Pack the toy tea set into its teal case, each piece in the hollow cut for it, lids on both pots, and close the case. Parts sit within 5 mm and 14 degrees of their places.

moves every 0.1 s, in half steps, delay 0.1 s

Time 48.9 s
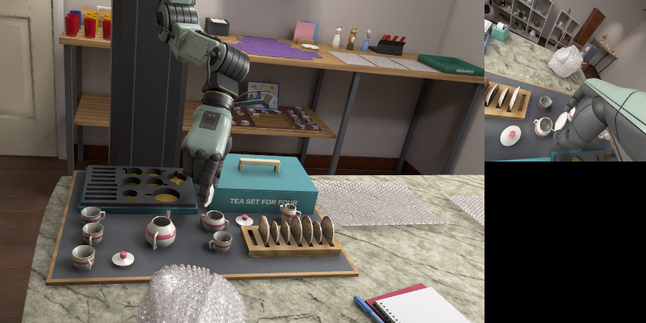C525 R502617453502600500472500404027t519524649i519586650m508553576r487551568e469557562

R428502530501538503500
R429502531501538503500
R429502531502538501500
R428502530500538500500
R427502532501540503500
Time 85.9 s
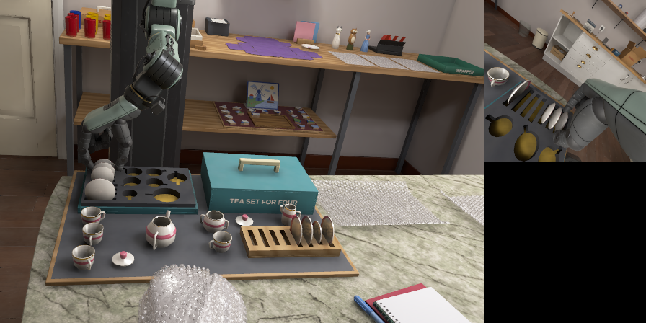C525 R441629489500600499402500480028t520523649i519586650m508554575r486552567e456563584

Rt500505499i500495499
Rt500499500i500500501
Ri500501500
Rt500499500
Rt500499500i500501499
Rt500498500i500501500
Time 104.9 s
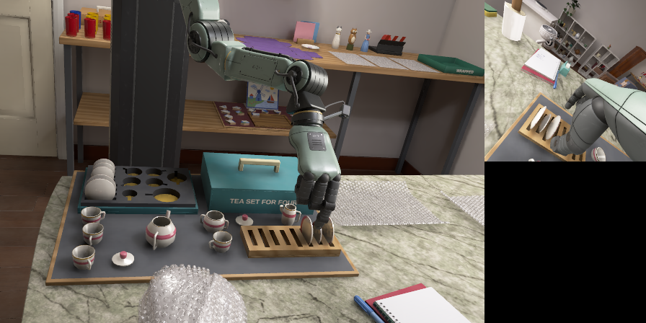C525 R557618447500600500521500402047t519511648i519601650m508552590r487548579e493562544

R500524500
R500532500501500498500
R500536500
R500534500
R500526500
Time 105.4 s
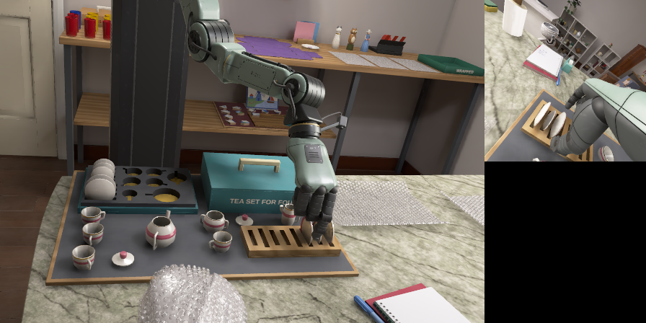C525 R557627447501600500521500402047t519511648i519601650m508552590r487548579e493562543

R499518502
hold
hold
R500500500
hold
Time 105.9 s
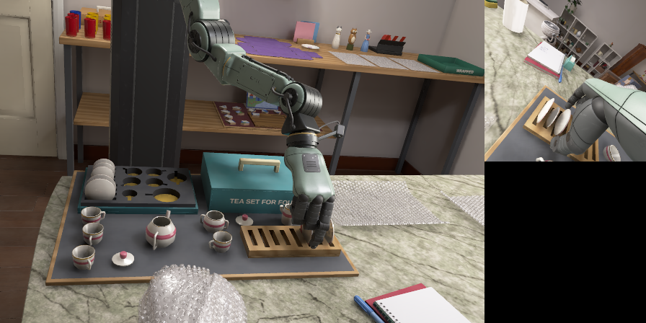C525 R557630447501600500521500402047t519511648i519601650m508552590r487548579e493562543

Rt500503500i500498500
Rt500506500i500495500
Ri500495500
Rt500505500i500495500
Rt500504500i500495500
Rt500504500i500495500
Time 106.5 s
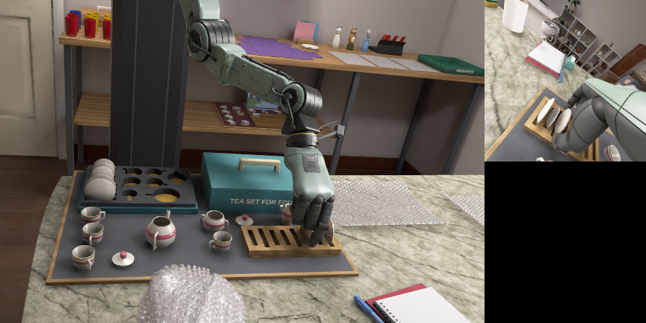C525 R557630447501600500521500402038t520517649i519595650m508552590r487548579e493562543

Rt500502500i501498500m500500499
Rt500506500i501494500m500500497r500501498
Rt501510499i502491499m500499496r500500496
Ri501491499m500500496
R500498500t501511499i501489499m500500496r500500497
R500490500m500500496r500500497
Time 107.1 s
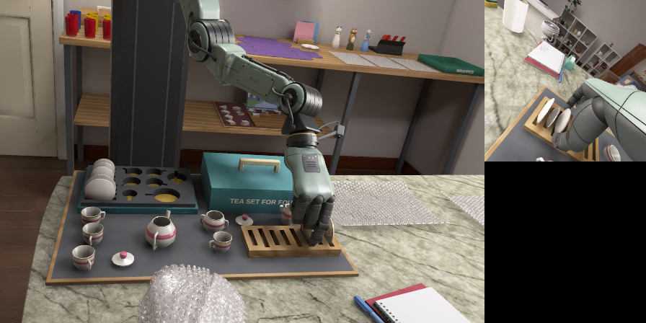C525 R557630447501600500521500402036t520518649i520593650m508552585r487548576e493562543

R499480502m500500496r500500497
R492464502500504500500m500500496r500501497
R482450503500508500500m500500496r500501497
R460440505500516500500
R438440511502524501500t501511499m500501497r500501497
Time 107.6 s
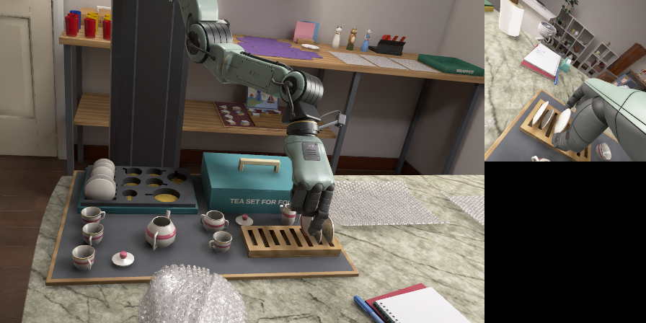C525 R555622448501600500518500402036t520518649i520593650m508552579r487549571e492563545

R422448515502532501500
R410460516501536503500
R408478517501538503500m500501499r500502498
R408490517502538501500
R407498518502538501500
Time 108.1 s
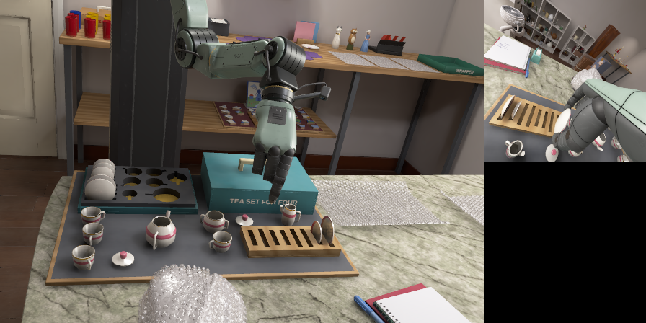C525 R531609452501600500484500401037t520518649i520593650m508553576r486551568e482571553

R405502517501538503500
R406502516501538503500
R408500517501538503500
R407502518501538503500
R405502517502538501500
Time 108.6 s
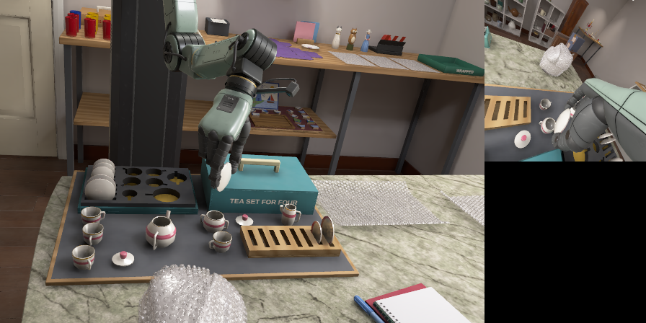C525 R505609457501600499450500413037t520518649i520593650m508554576r486552567e474575559

R405500517502538501500
R407500518501538503500
R408502517501538503500
R408502517501538503500
R405502517501538503500
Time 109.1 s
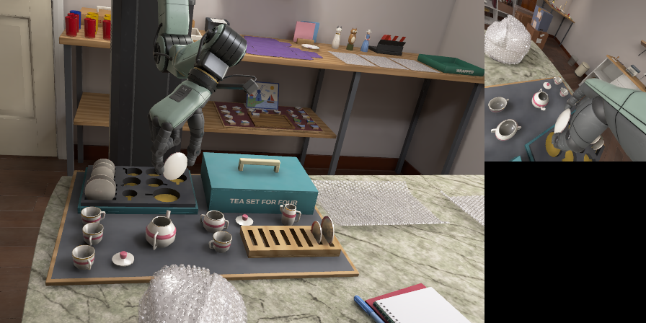C525 R480609462501600499423500437037t520518649i520593650m508554576r486552567e467577561

R407502518502538501500
R408504517502536501500
R410510516501536503500
R418526515501534503500
R430540513499528502500
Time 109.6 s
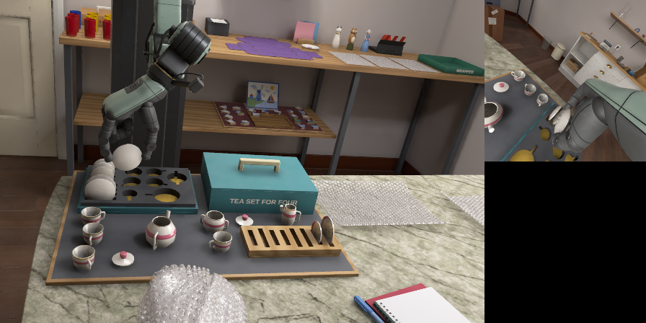C525 R457610467501600500407501464037t520518649i520593650m508554576r486552567e463578562

R453548510499520502500
R474548506501510503500
R490538501501504503500
R498524499
R500512500
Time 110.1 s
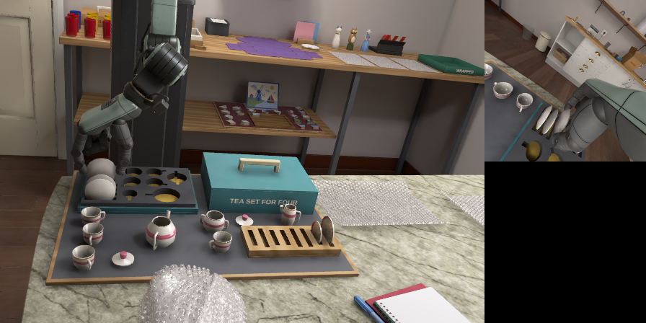C525 R445622469500600500402500480037t520518649i520593650m508554576r486552567e460579563

hold
hold
hold
R502504501498500499500
R500508500497500498500
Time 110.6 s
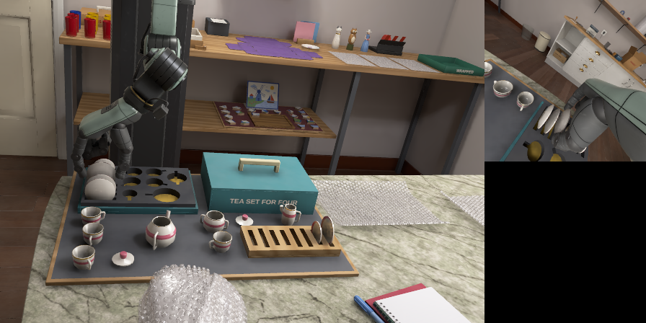C525 R445624469500600499402499480037t520518649i520593650m508554576r486552567e460579564

R499512502
R498516503498502499500
R500518504
R501516503
R500512500
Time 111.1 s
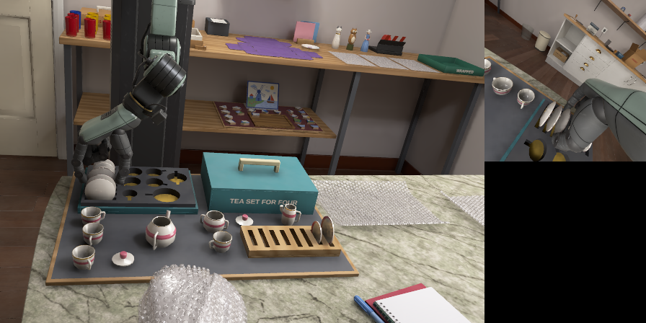C525 R445628470501600498402500481037t520518649i520593650m508554576r486552567e459579566

R500508500
hold
hold
Rt501506500i500495500
Rt499500500i500499500
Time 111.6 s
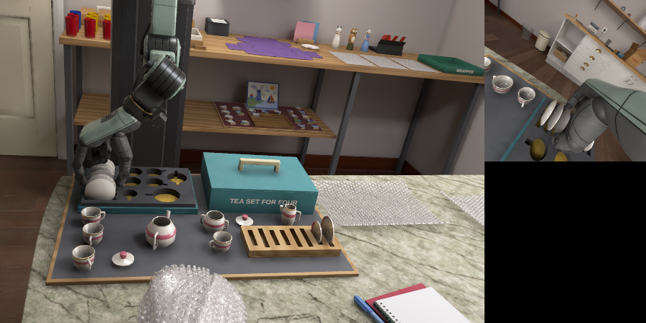C525 R445629470501600497402500481037t520518649i520593650m508554576r486552567e459579566

Rt500499500i500501500
hold
Rt500499500i500501500
Rt500499500i500501500
Rt500495500i500505500m500500501r500500501
Rm500499506r500498505
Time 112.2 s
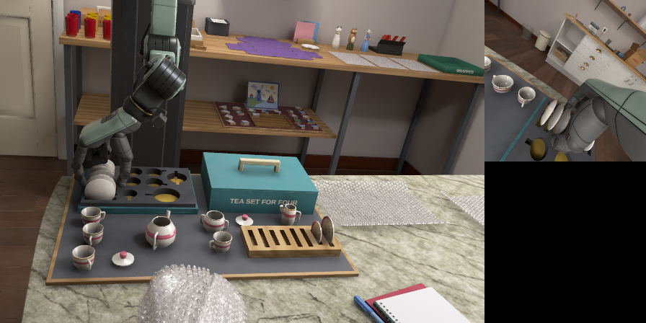C525 R445629470501600498402500481040t520515649i519595650m508554576r486552567e459579566

Rt500498500m500498509r500498506
Rm500498509r500499506
R500494500m500500507r500499506
R500486500r500499506
R500472500500498500500m500501503r500498505
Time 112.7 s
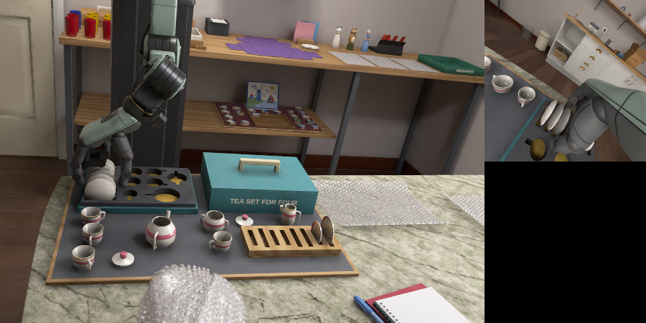C525 R445629470501600498402500481044t520512649i519600650m508552587r487550575e459579566

R503458499
R517452498500494500500
R536452493500486500500
R557462489502478501500
R580476485502470501500
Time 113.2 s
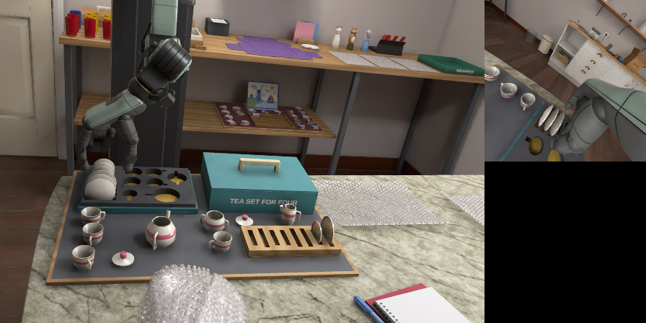C525 R449618469501600497403500475045t520512649i519600650m508552589r487548580e460579565

R592488483501466498500
R595494483501464498500
R595498483500462500500
R595500483500462500500
R595502483501462498500
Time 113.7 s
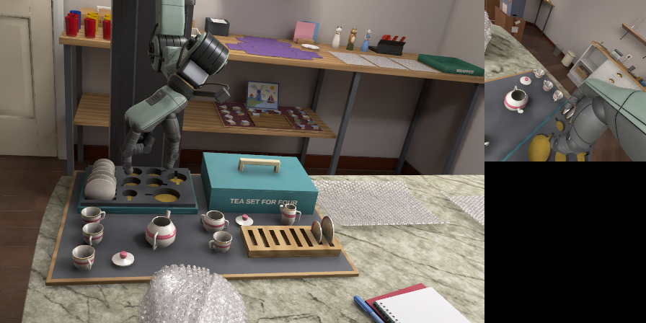C525 R474614465500600499416500445045t520512649i519600650m508553589r487548580e466578563

R595502483499462497500
R595500483499464497500
R595500483501464498500
R596500481501462498500
R596500481498462499500
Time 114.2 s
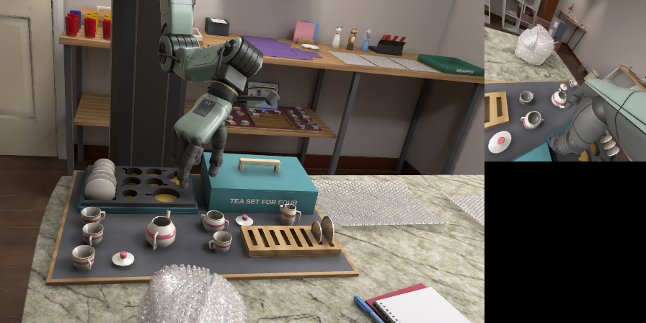C525 R503614459501600500444500417045t520512649i519600650m508553589r487548580e475575559

R595500483498464499500
R595500483499464497500
R595500483499462497500
R595500483501462498500
R596500481500462500500
